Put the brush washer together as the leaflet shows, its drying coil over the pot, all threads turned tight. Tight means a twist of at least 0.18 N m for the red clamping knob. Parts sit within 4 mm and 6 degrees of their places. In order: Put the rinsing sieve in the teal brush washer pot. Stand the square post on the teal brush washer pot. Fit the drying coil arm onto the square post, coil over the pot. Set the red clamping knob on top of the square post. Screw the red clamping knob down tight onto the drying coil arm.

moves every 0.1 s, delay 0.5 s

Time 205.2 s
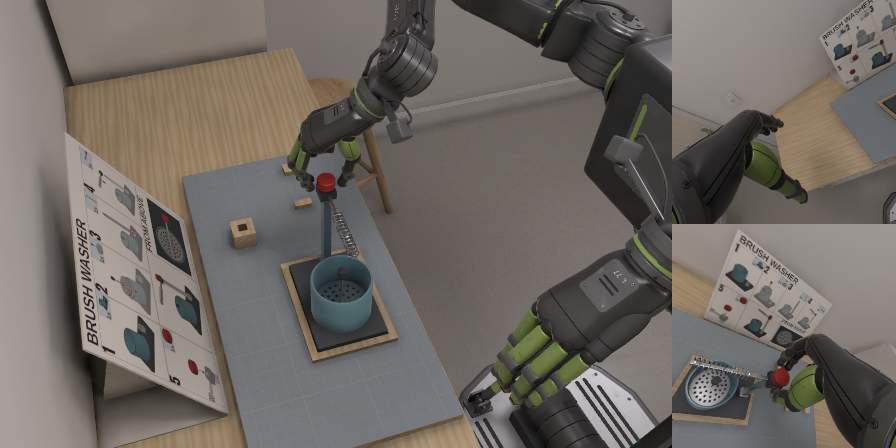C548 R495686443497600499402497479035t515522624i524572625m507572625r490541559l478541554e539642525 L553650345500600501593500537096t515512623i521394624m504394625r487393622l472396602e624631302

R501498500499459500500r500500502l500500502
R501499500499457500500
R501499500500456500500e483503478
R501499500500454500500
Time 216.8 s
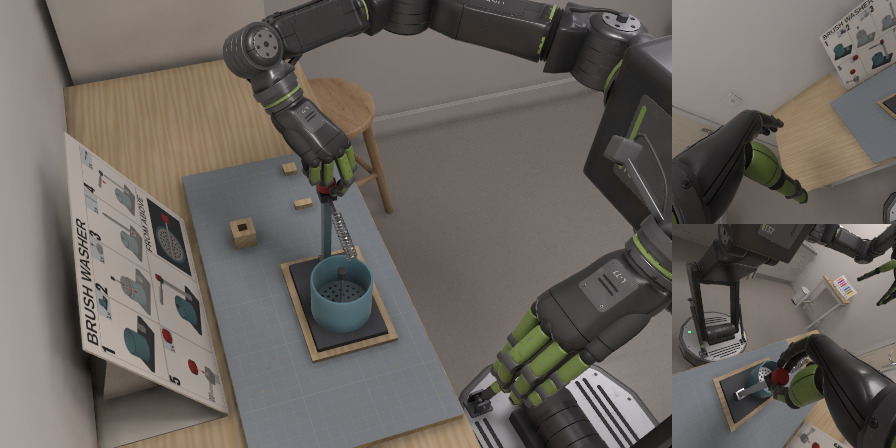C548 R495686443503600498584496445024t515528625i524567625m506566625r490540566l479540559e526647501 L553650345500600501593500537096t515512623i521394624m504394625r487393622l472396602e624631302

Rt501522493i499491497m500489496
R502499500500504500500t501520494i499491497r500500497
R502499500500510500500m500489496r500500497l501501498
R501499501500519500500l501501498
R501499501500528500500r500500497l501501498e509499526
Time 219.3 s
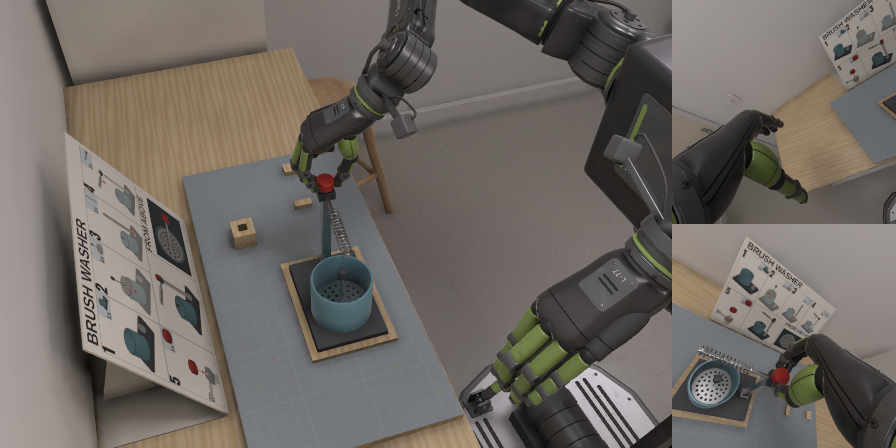C548 R494686443496600499400496506020t515530624i524564625m506566625r490542556l478542551e534636516 L553650345500600500593500537096t515512623i521394624m504394625r487393622l472396602e624631302

R501499501500489500500t500498500i500502500m500502500
R501499501500479500500t500497500i500504500m500504500e508502518
R501500501500469500500t500493500i500508500m500507500r500499502l500499501
R501499501500460500500i500506500m500506500r500499504
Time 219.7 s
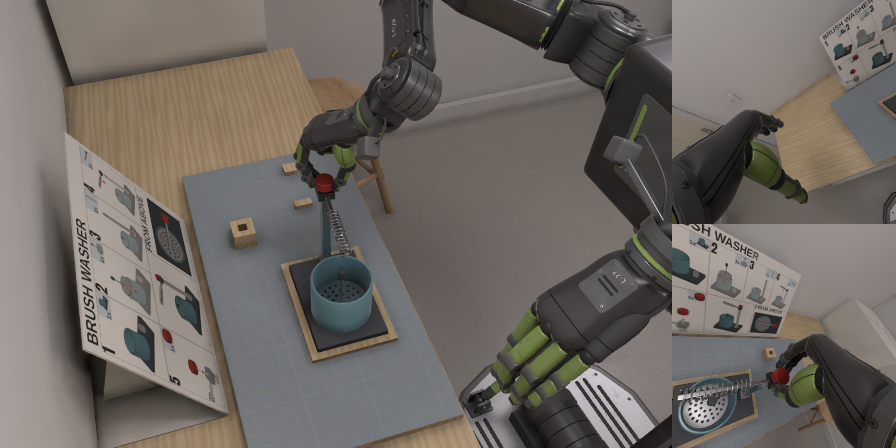C548 R494686443496600501409496541020t515530624i524564625m506566625r490542556l478542551e531635508 L553650345500600501593500537096t515512623i521394624m504394625r487393622l472396602e624631302

R501500501500456499500i500503500m500502500l501498505e520511536
R501499501499454500500r500499506l501499504
R501498501499455500500
R501499500499457500500r500499505l500500502
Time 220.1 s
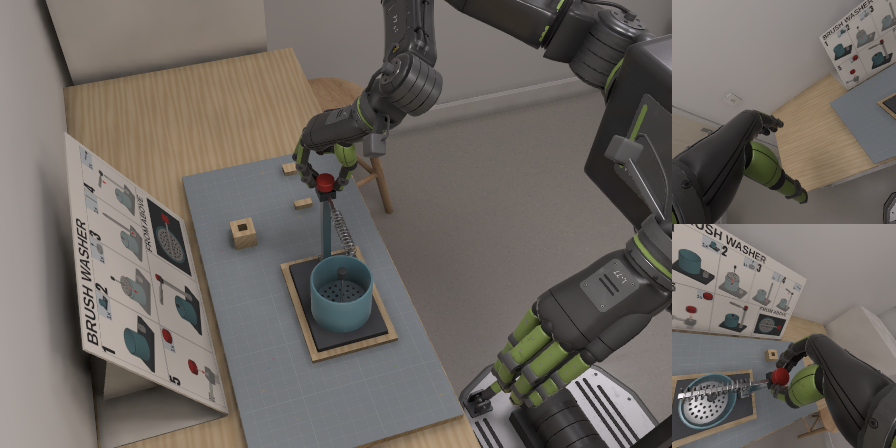C548 R495686443496600500402496520027t515527625i524568625m507569625r490542556l478542551e534636516 L553650345500600501593500537096t515512623i521394624m504394625r487393622l472396602e624631302

R500499500499459500500t500501500r500500502
R500499500499459500500r500500502l500500502
R500498500499459500500
R501498500499457500500l500500502
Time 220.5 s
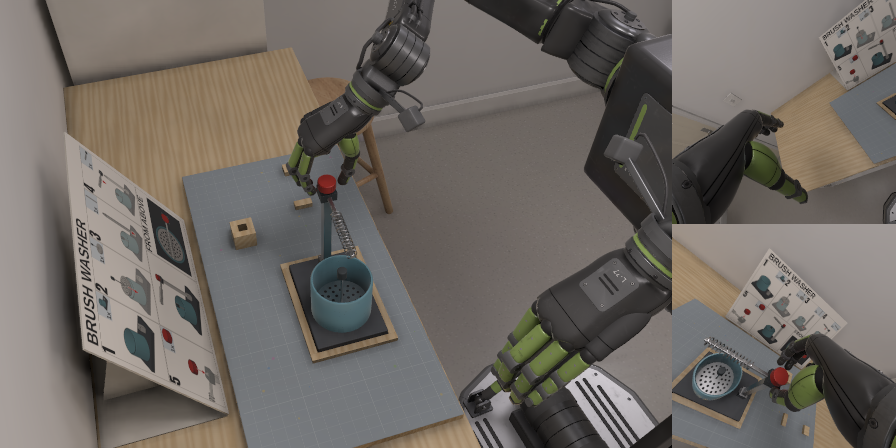C548 R495686443497600499411497455036t515521625i524572625m507572625r490540562l479540556e542642529 L553650346500600501593500537096t515512623i521394624m504394625r487393622l472396602e624631302

R501499500500455500500
R501499500500453500500
R502499499499453500500
R502499499499453500500
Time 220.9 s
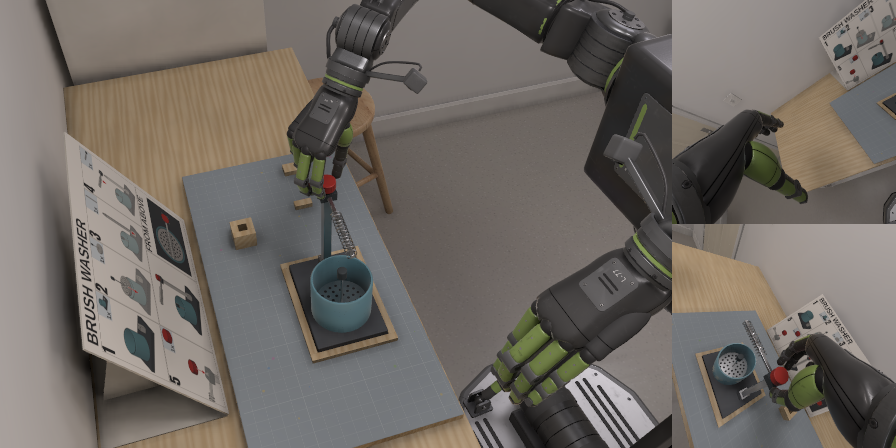C548 R495687443499600497454497411035t515522625i524572625m507572625r490540566l478539558e543645530 L553650346500600501593500537096t515512623i521394624m504394625r487393622l472396602e624631302

R501499500500454501500t500505500i500496500m500496500
R501499500500459501500t500507500i500495500m500495500e483497461
R502499500501466500500i500495500m500495500
R502499500501476500500t499506500i500495500m500495500
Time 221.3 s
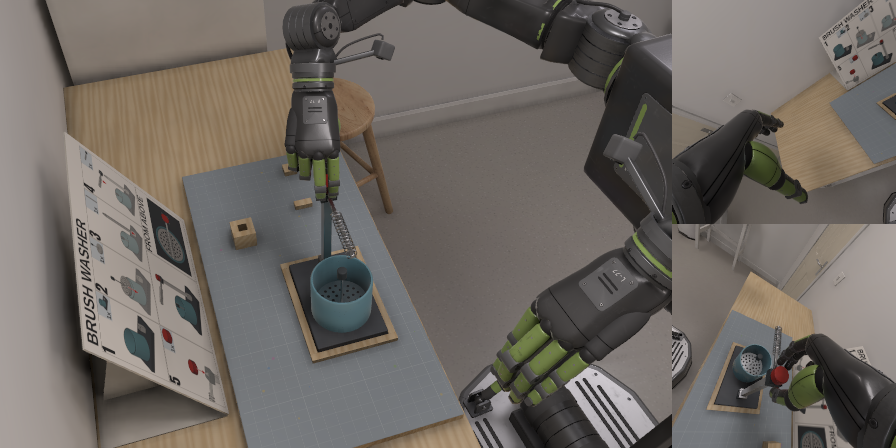C548 R495686443501600497519497402035t515522625i524572625m507572625r490540566l478539559e535648520 L553650346500600500593500537096t515512623i521394624m504394625r487393622l472396602e624631302

R502500501501486500500t499501499i500495500m500495500
R501499501501493500500i500494500m500499500
Rt500509497i499498499m500497498r500500499l501500500
Rt501518495i499496498m500495497r500500497l501500498
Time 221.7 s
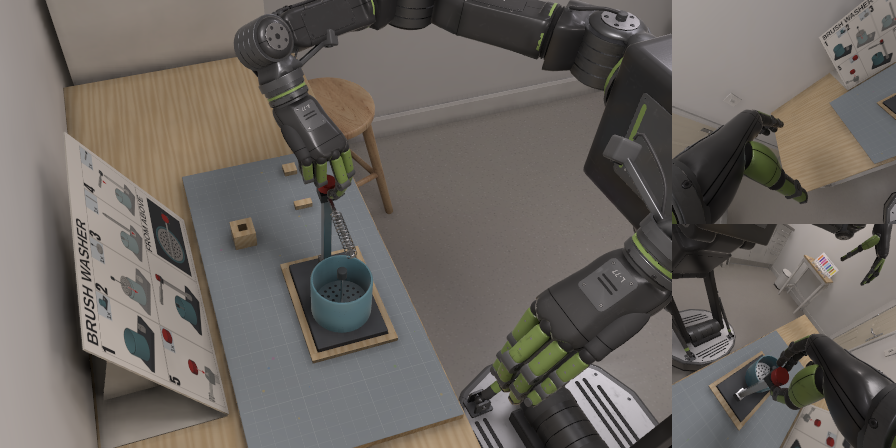C548 R495686443503600497575496434026t516527625i524568625m506568625r490540566l478539559e527648504 L553650345500600500593500537096t515512623i521394624m504394625r487393622l472396602e624631302

Rt501520495i499495498m500493498
Rt500516496r500500497l501500497
R502499500500502501500t500514496i499493498m499492497r500500497
R502499500500505501500r500500497l501500498
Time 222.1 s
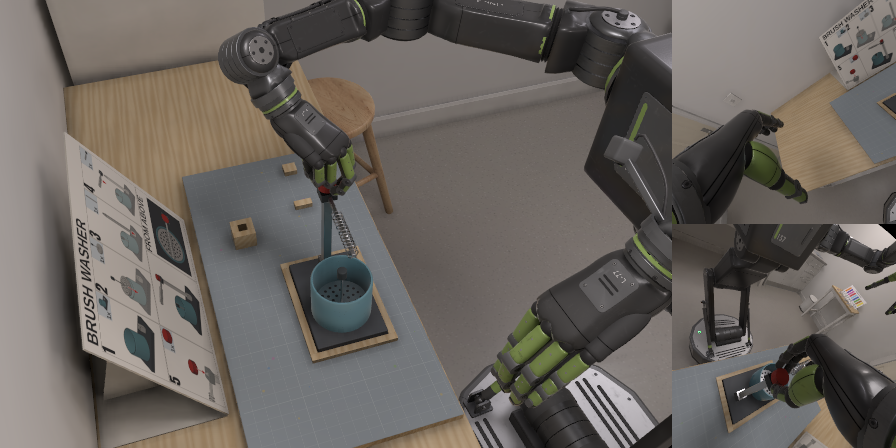C548 R495686443504600498586496449023t516527625i524564626m506565626r490540566l478539559e526648500 L553650345500600500593500537096t515512623i521394624m504394625r487393622l472396602e624631302

R501499501500511500500r500500497l500500498
R501499501500521500500
R501499501500530500500r500501497l500500498
R501499502500538500500e515499535
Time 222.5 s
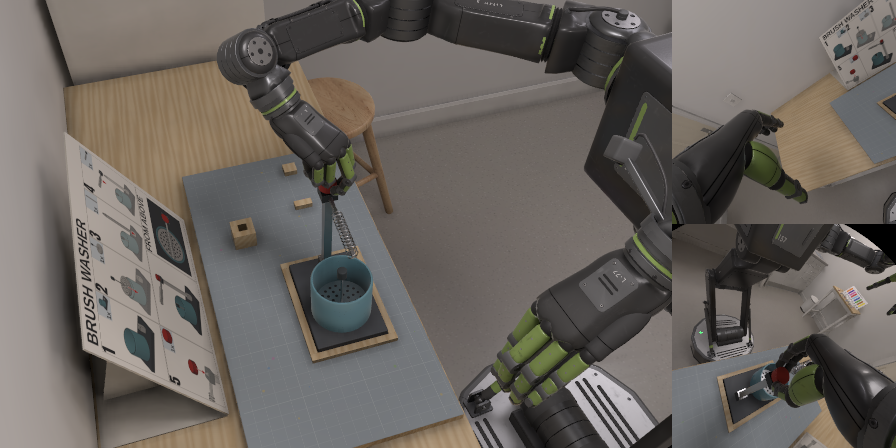C548 R495686443504600499586496449020t516531624i524565625m507566626r490540563l479540556e526648500 L553650345500600501593500537096t515512623i521394624m504394625r487393622l472396602e624631302

R501499502500544500500t502516495i498492498m500492497r500501498l500501498
R501499502499547501500t502518495m500491497r500501498
R501499501499546501500t503520493i498491497m500490496e523496535
R501499501500546500500r500501499l500501499
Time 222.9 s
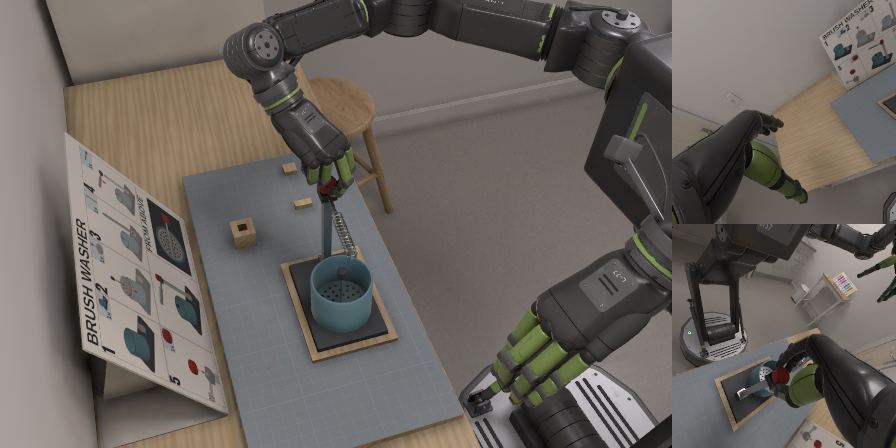C548 R495687443503600498571497430020t515530624i524565625m506566625r490540560l479540554e529649508 L553650345500600501593500537096t515512623i521394624m504394625r487393622l472396602e624631302

R501499500500546500500r499501499
R501499499499544500500r499502499l500501499
R501499500499542500500
R501499500500541500500
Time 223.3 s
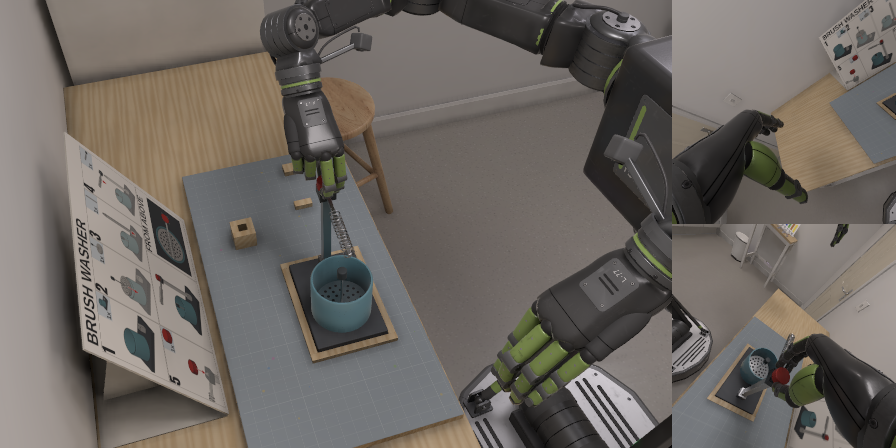C548 R495687443501600497514497401020t515530624i524565625m506566625r490541557l478541552e538648525 L553650346500600501593500537096t515512623i521394624m504394625r487393622l472396602e624631302

R501499500500542500500e495490492
R501499500500544500500
R501499500501546500500
R500499499501547500500
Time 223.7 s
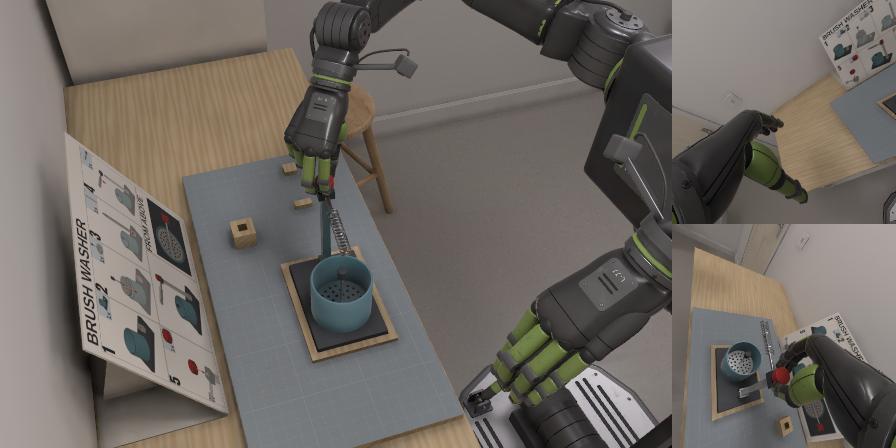C548 R494687444499600497449497414019t515531624i524565625m506565625r490543556l478542551e544646532 L553650346500600501593500537096t515512623i521394624m504394625r487393622l472396602e624631302

R500499499500547500500e477488461
R501499500500542500500
R501498501501534500500
R501498501501524500500
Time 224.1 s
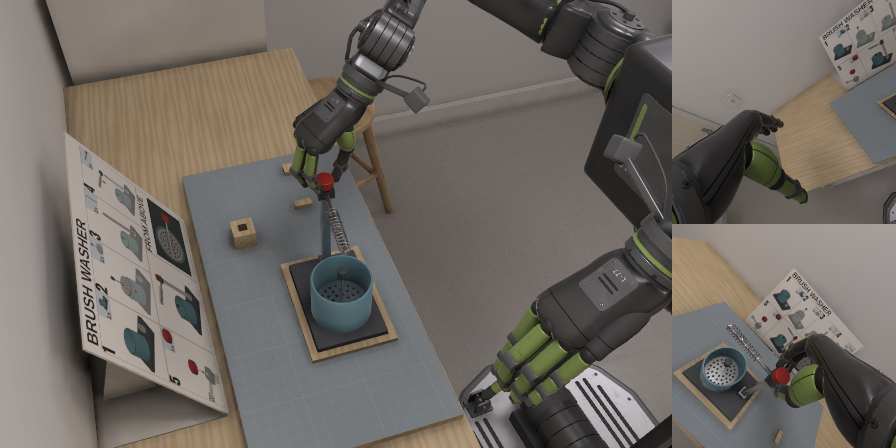C548 R495687444497600498408497462020t515530624i524565625m506565625r490543556l478542551e540642526 L553650346500600501593500537096t515512623i521394624m504394625r487393622l472396602e624631302

R501499501501515500500
R501499502501508500500t508520494m500488496
hold
hold
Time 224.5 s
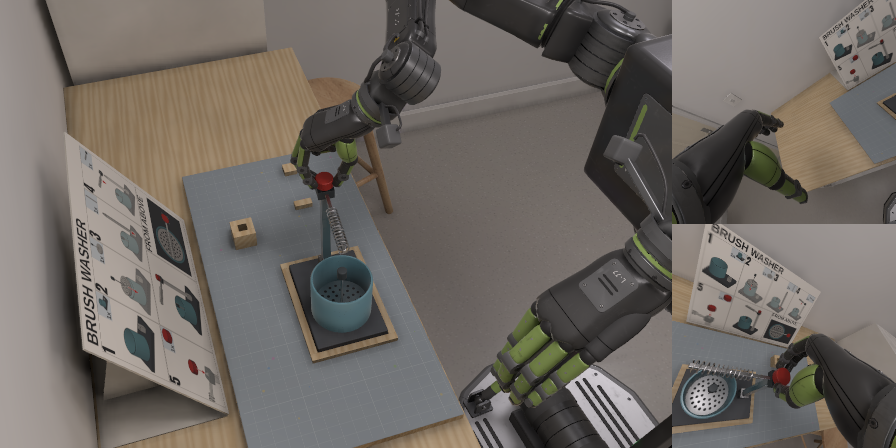C548 R494686443496600500403496525019t512530624i523563625m506567625r490543556l478542551e532638512 L553650345500600501593500537096t515512623i521394624m504394625r487393622l472396602e624631302

hold
R501499501500497500500t509520494i499494498m498487495e502496504
R501499500499491500500t507515496i499495499m499490497
R501499501499482500500t502505499i500498500m500497499
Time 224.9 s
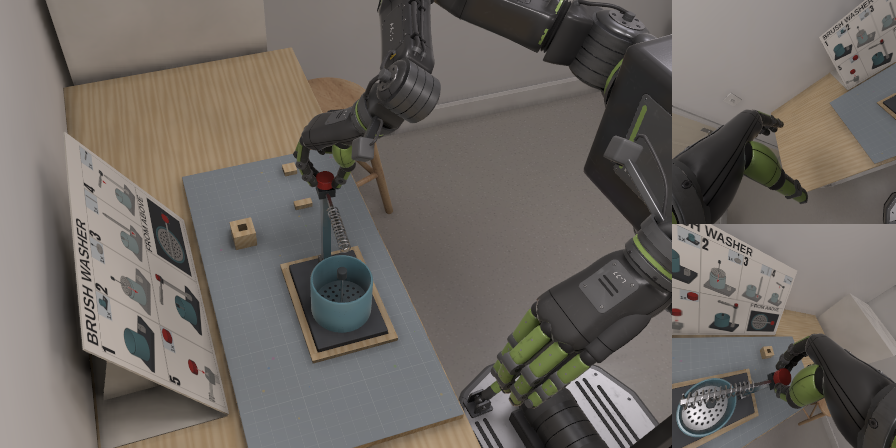C548 R494686443496600502410496543019t511531624i523562624m507567625r490543556l478542551e530637508 L553650345500600501593500537096t515512623i521394624m504394625r487393622l472396602e624631302

R501499501500474500500t498499500i500501500m501501500
R501499501500468500500t497497500i500503500m501504500
R501499500500466500500t498496500i500505500m501506500
R501499500499467500500t500490499i500510500m500509499r500498504l501498504
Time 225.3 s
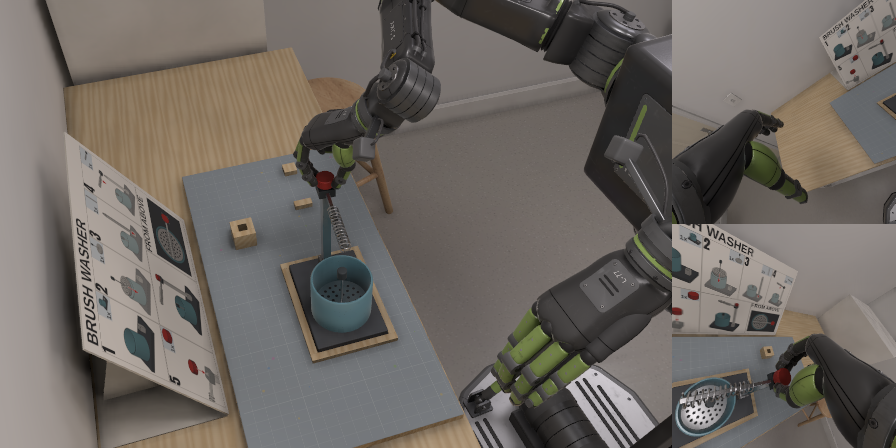C548 R494686443496600501407496537019t513530624i524563625m506567625r490543556l478542551e531637509 L553650345500600501593500537096t515512623i521394624m504394625r487393622l472396602e624631302

R501499500499470500500t502492500i500507500m499505500r500499504l500499503e514506521
R501498500499478500500m499501500r500498507l501498505
R501498500499487501500t502499500i500501500r500500504l500499503
R502499500500494500500i500501500r500500503l500500503
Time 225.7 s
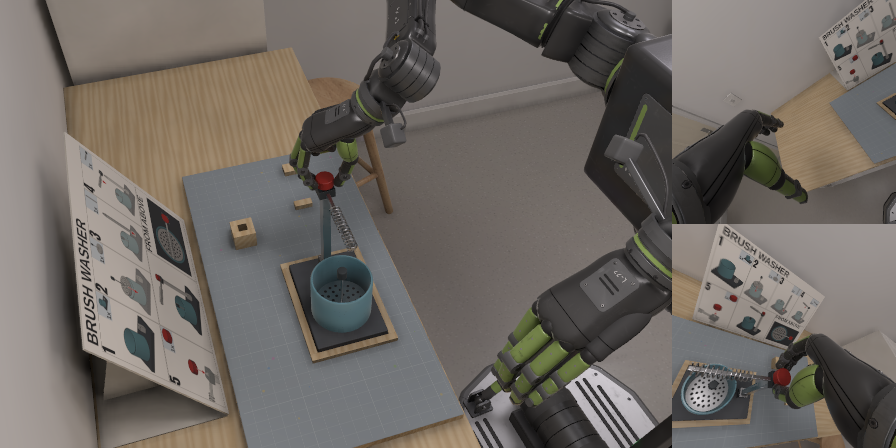C548 R494686443496600500400496493026t512527624i524566625m508571625r490543556l478542551e536640521 L553650346500600501593500537096t515512623i521394624m504394625r487393622l472396602e624631302

Rt501500500r500500502l500500502
Rr500500502
Rr500500502l501500501
Rt500505500i500496500m500495500r500499502l501500502
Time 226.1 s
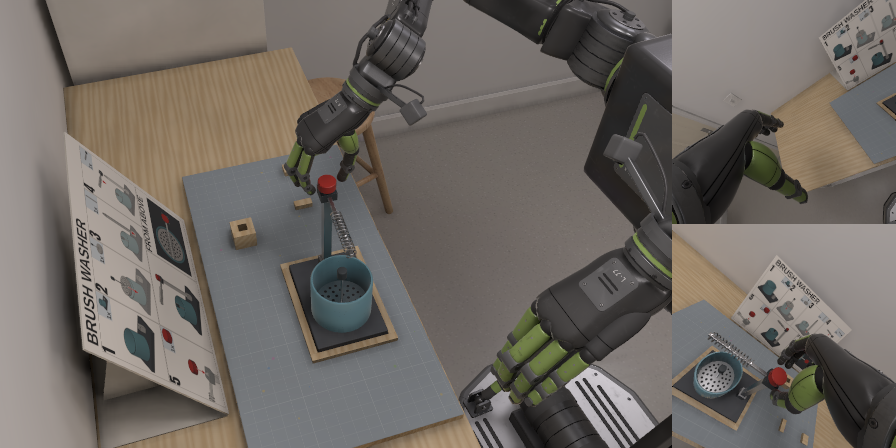C548 R494686443496600498408496460040t514519624i524573625m507575625r490541562l478539556e541642528 L553650346500600501593500537096t515512623i521394624m504394625r487393622l472396602e624631302

R502499499
R503500497500501501500i500496500m500495500
Rt500504500i500496500m500495500
Ri500496500m500495500
Rt500504500i500496500m500495500
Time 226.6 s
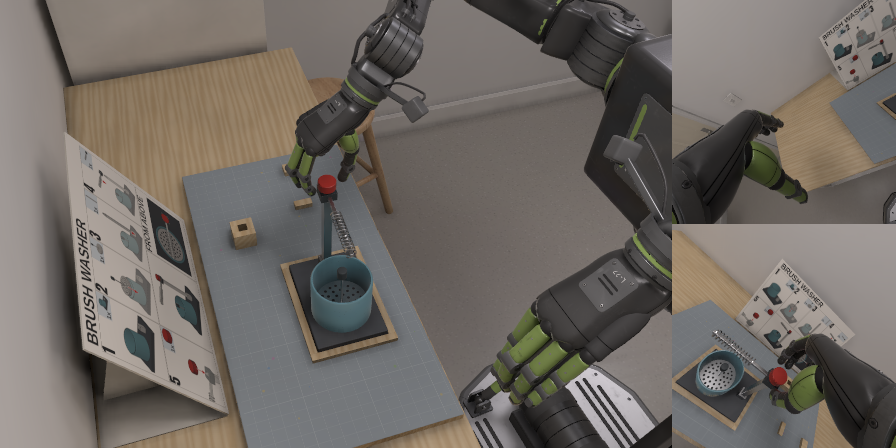C548 R494686443497600499409497459038t515520624i524573625m507573625r490541565l479540559e541642528 L553650345500600501593500537096t515512623i521394624m504394625r487393622l472396602e624631302

Rt500504500i500496500m500495500
R501499500499501500500t500499500i500496500m500499500
R501499500499503500500i500496501
R501499501500506500500t500506499i499499500m500497499
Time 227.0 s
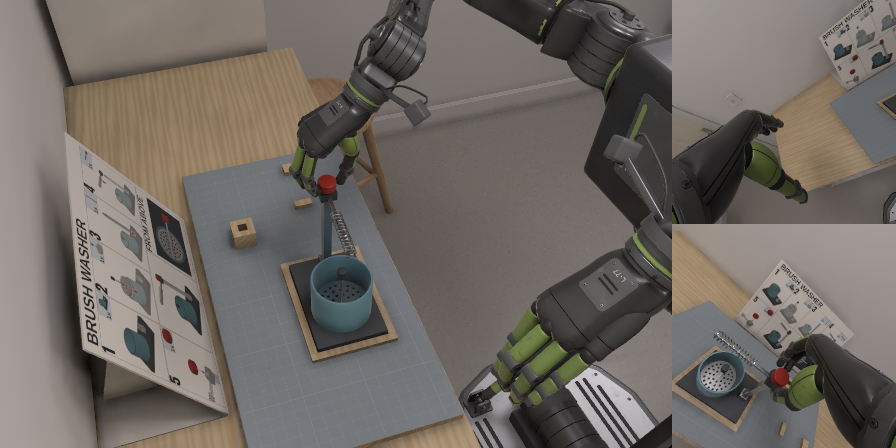C548 R495687442496600499409496460026t515526624i524567625m507566625r490540566l479539560e541642527 L553650345500600501593500537096t515512623i521394624m504394625r487393622l472396602e624631302

R501499502501510500500t501516496i499497498m499493497r500500497l500500498
R500499502500518500500t502518495i499496498m499492497
R500499501500524500500t503516496i499494498r500500497l501500497
R500499501500523500500t504516496m500490496r500500497e489492481
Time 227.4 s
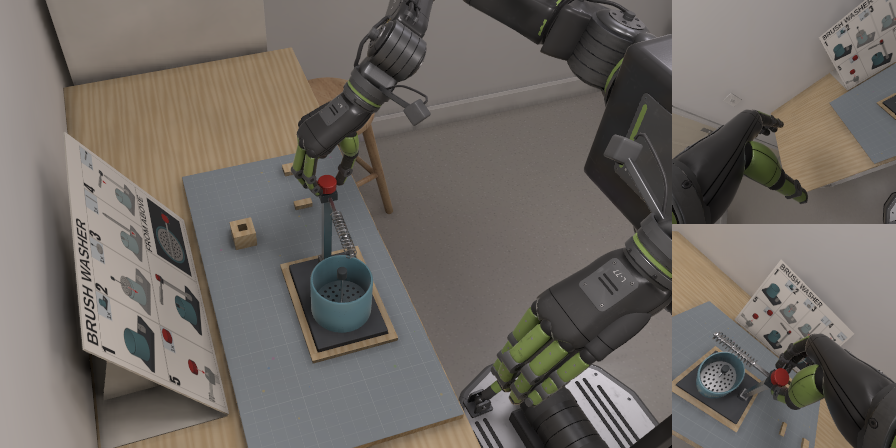C548 R495687442496600498408496462024t515525625i524564626m507564626r490540566l479539560e541642527 L553650346500600501593500537096t515512623i521394624m504394625r487393622l472396602e624631302

R500499501500520500500t505518495i499493498m500488496r500500497l501501498
R500499502500514500500t506520494i499493498m499487495r500500497l500500498
R501499501500509500500t507521494r500500497l500500498
R501499501501506500500t508521494i498493498l500500498
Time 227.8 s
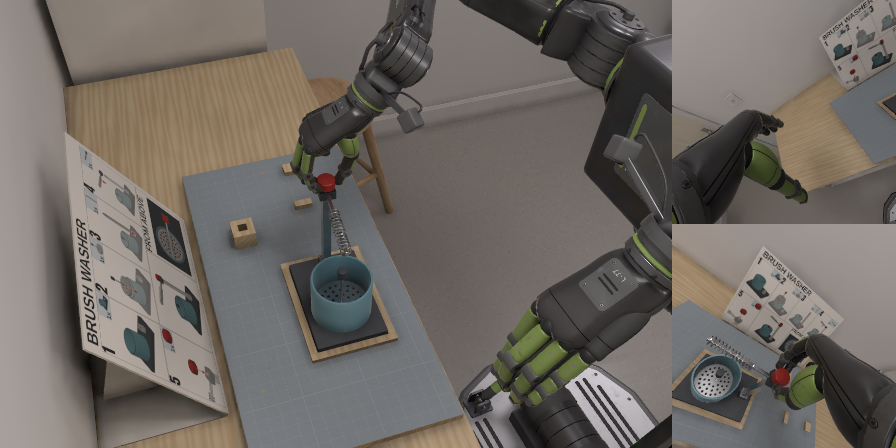C548 R495687443496600499401496486021t513528624i524563625m506565626r490540563l479539557e538641523 L553650346500600500593500537096t515512623i521394624m504394625r487393622l472396602e624631302

R501499501501505500500t509521494r500501497l500501498
R501499501500505500500
R501499501500505500500t510521494l500501498
R501499501500505500500
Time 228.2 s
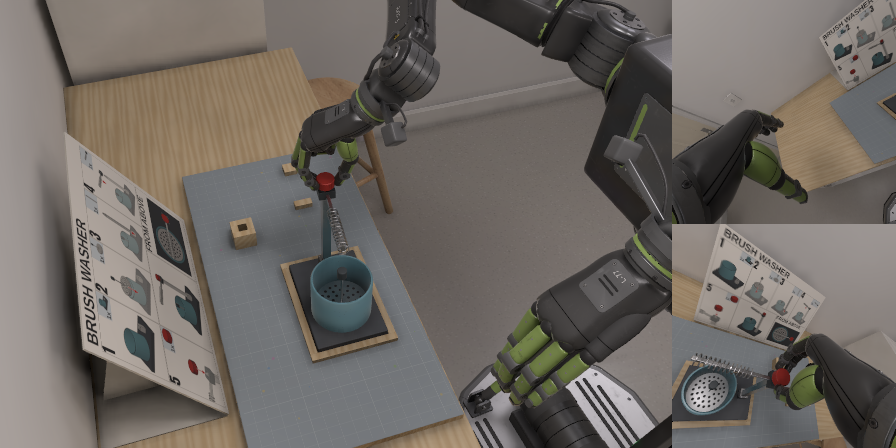C548 R494687443496600499400496508019t511529624i524562625m506564626r490540560l479540555e535639518 L553650345500600501593500537096t515512623i521394624m504394625r487393622l472396602e624631302

R501499501500505500500r500501499
R500499501500506500500
R500499501500506500500
R501499501500505500500t511521493m500487494r500502499l500501499
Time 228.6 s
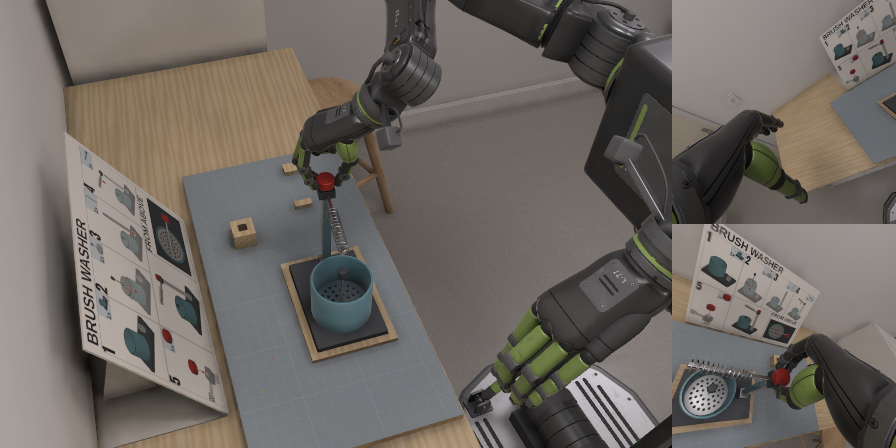C548 R494687443496600500401496515019t511529624i524562625m506564626r490541557l478541552e534639516 L553650345500600501593500537096t515512623i521394624m504394625r487393622l472396602e624631302

R501499501500505500500
R501499501500505500500
R501499501500505500500
R501499501500505500500
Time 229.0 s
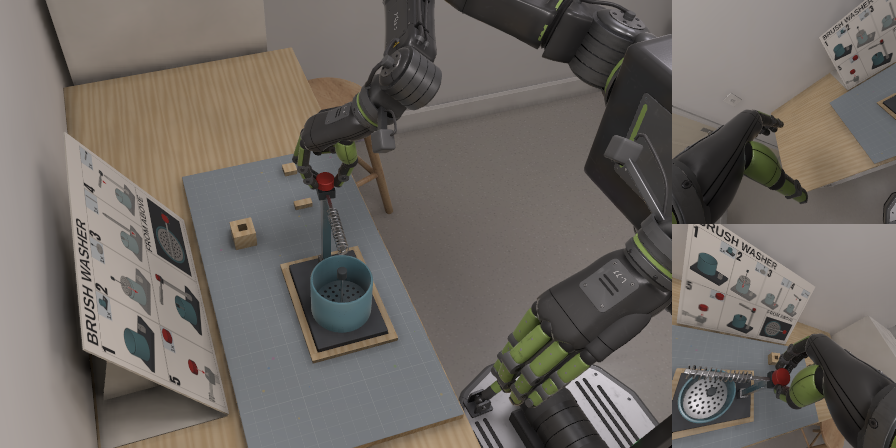C548 R494687443496600500403496522019t511529624i524562625m506564626r490541556l478541551e533638514 L553650345500600501593500537096t515512623i521394624m504394625r487393622l472396602e624631302

Rt512521493i498492497
R501499501500502500500
hold
hold
